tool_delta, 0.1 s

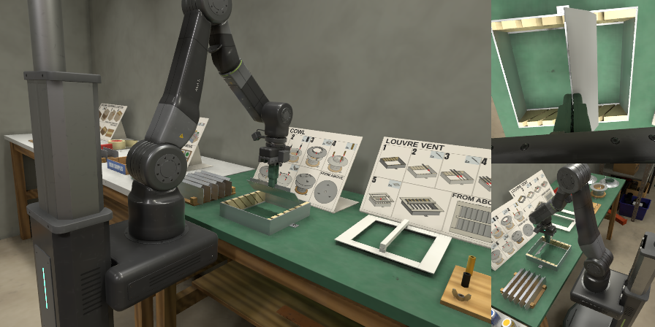R 102 281 1002, -1 100 0, 65 0 76, 1. Base. Camera 1249, 1 21 98, 100 -5 0

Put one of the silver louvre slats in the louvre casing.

R500501504500499500499 B500500500
